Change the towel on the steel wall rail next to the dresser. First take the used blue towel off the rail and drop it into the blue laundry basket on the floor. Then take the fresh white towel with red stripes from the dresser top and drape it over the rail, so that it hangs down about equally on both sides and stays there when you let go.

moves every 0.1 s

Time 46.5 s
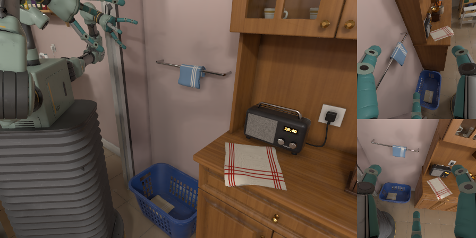C525 R449506434562543566559529425142t500418647i571541647m429541647e424534351 L436526566586545475482480404142t500582647i571459647m429459647e374558616

R499499499 L499499499t500499500i499501500m501501500
L497495496500499501500t500491500i492505500m508505500
L495488491500496503500t500488500i490506500m510506500
L493480485500493506500t500489500i490506500m510506500
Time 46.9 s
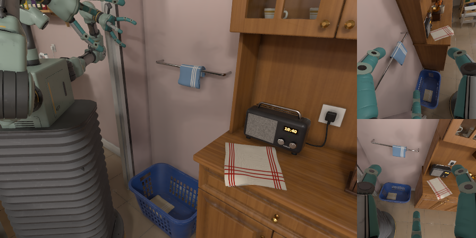C525 R449506434562543566559529425142t500418647i571541647m429541647e424534351 L436525565585547477485480403129t500572647i563464647m437464647e377556616

L492472478499489509500t500492500i491505500m510505500
L496469474500487512500t500494500i490505500m510505500
L503470473500485515500t500495500i490505500m510505500
L516479479502484517500t500495500i490505500m510506500e513438474
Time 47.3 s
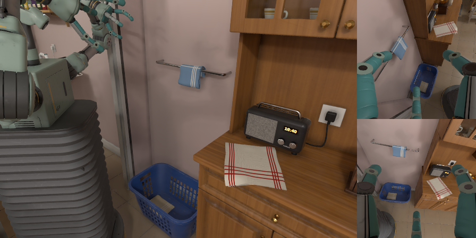C525 R449506434562543566559529425142t500418647i571541647m429541647e424534351 L436516557580559488501479402107t500564647i552470647m448470647e389538609

L533493490504485517500t500493500i491505500m509505500e507452478
L548508502505487517500t500492500i496503500m504502500e506469484
L557521511505490515500t500492500i496503500m503502500e511486489
R499499501 L561529517505493513500t500492500
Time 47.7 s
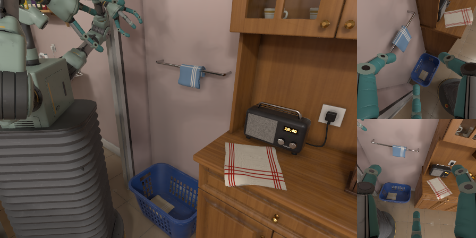C525 R449506433562543566559529425142t500418647i571541647m429541647e424534351 L448518557570572501517485403092t500557647i546473647m454473647e391525603

L562532519505494512500t500496500i489506499m511507499
L562532520505495511500t500501500i499500500m501501500
L562532519505495511500t500498500
L562532519506496511500
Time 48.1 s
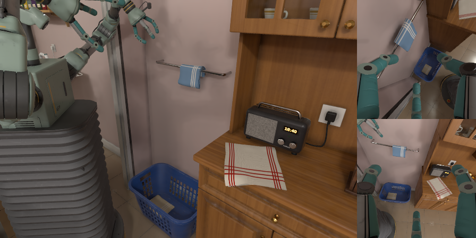C525 R449506434562543566559529425142t500418647i571541647m429541647e424534351 L468529564559580509525493403084t500554647i542476647m458476647e399526600

L562533518506496511500
L562533519506496511500
L562533519505495511500
L562532519505495511500
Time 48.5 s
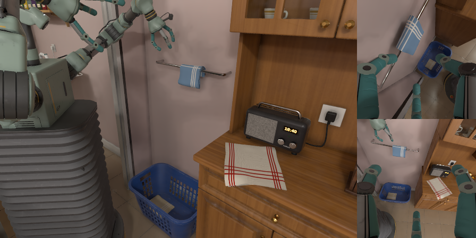C525 R449506434562543566559529425142t500418647i571541647m429541647e424534351 L491541571545587518531503405085t500551647i544474647m456475647e411526593

L561532519505495511500
L559530518506496510500
L554528516505496510500
L547524514505497508500
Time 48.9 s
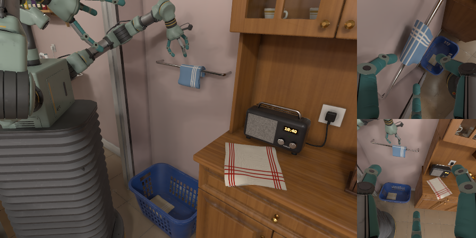C525 R449506433562543566559529425142t500418647i571541647m429541647e424534351 L508550576534591524534511407085t500551647i544474647m456475647e426527579

L537519511504497506500
L526513508503498504500
L514507505
hold
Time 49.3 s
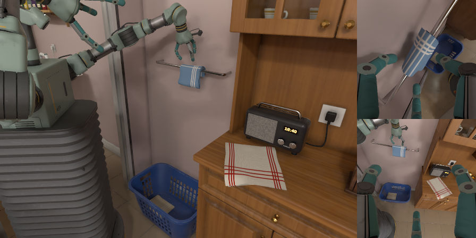C525 R449507433562543566559529425142t500418647i571541647m429541647e424534351 L519556580527592528535517408085t500551647i544474647m456475647e437528565

hold
hold
hold
hold
hold
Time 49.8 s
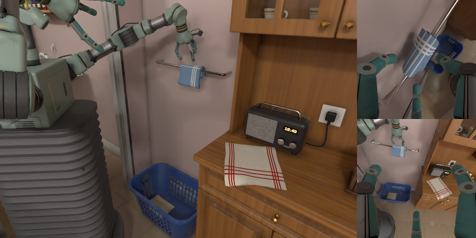C525 R449506433562543566559529425142t500418647i571541647m429541647e424534351 L519556580527592528536517408085t500551647i544474647m456475647e437529564

hold
L496498499
hold
hold
hold
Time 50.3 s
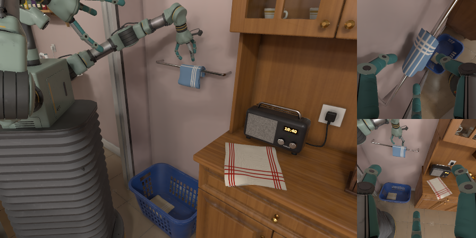C525 R449506433562543566559529425142t500418647i571541647m429541647e424534351 L519556580528592528535517408085t500551647i544474647m456475647e437528564

hold
L498500501
L501506504
L504513507500501500500
L506521510
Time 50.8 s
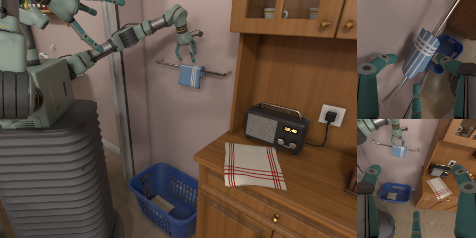C525 R449506433562543566559529425142t500418647i571541647m429541647e424534351 L520558581528592528535517408085t500551647i544474647m456475647e437529565

L507526511
L506528510
L504527507
L501524504500501500500
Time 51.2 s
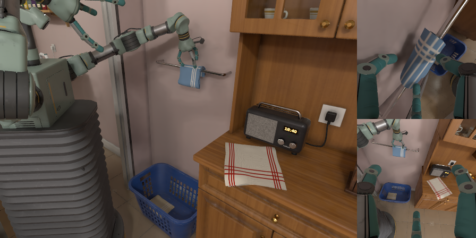C525 R449507433562543566559529425142t500418647i571541647m429541647e424534351 L522568584528592528535517408085t500551647i544474647m456475647e439535566

L500520502e503518507
L499514502
hold
L498502500
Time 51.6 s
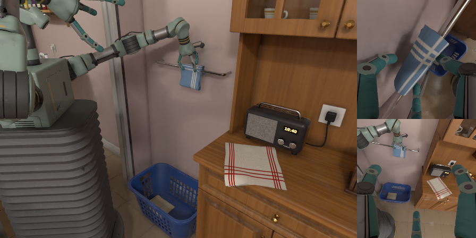C525 R449506433562543566559529425142t500418647i571541647m429541647e424533351 L523572584528592527534517408085t500551647i544474647m456475647e439539569

Lt500496500i497502500m503502500
Lt500495500i496503500m504502500
hold
Lt500495500i496503500m504502500
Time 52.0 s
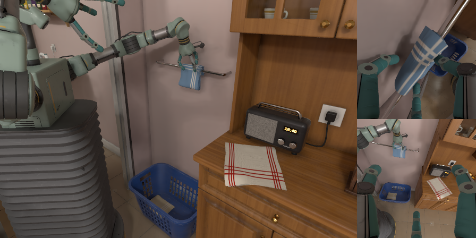C525 R449506433562543566559529425142t500418647i571541647m429541647e424534351 L523572584528592527534517408078t500547647i540477647m459476647e439539570

Lt500495500i496503500m504503500
Lt500495500i495502500m504503500
Lt500495500i495502500m505503500
Lt500494500i495502500m505502500
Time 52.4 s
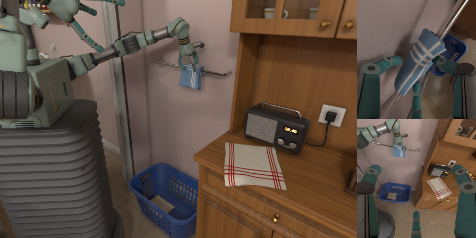C525 R449506433562543566559529425142t500418647i571541647m429541647e424534351 L523572584528592527534517408069t500543647i536479647m463479647e439539570

Lt500494500i495503500m505502500
Lt500494500i495503500m505502500
Lt500493499i495503499m505503499
Lt500493499i495503499m505503499
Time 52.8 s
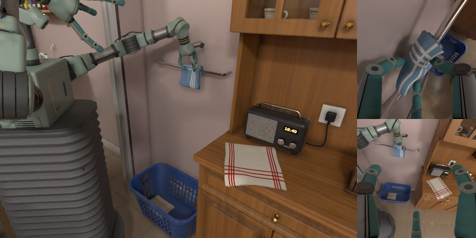C525 R449506433562543566559529425142t500418647i571541647m429541647e424534351 L523572584528592527534517407058t500538647i530482647m467481647e439539570

Lt500493499i495503500m505503500
Lt500498499m505502500
Li497502500m505502500
Li496503500m506502499
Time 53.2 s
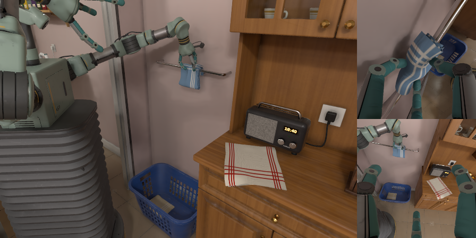C525 R449506433562543566559529425142t500418647i571541647m429541647e424534351 L522572584528592527534517407052t500537647i526485647m469483647e439539570

Lt500499500i496503500
Lt500499500i496503500
Li496502500m506502500
Lt500499500i495502500
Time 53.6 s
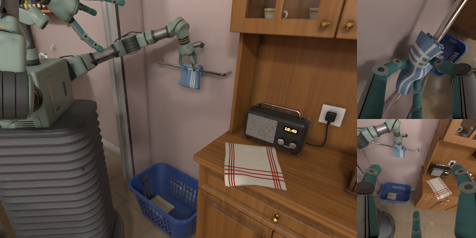C525 R449506433562543566559529425142t500418647i571541647m429541647e424534351 L522572584527592527534517407048t500538647i521488647m469485647e439539570

Li495502500
Li495503500m508502499
Li495503500m504499499
Li495503500
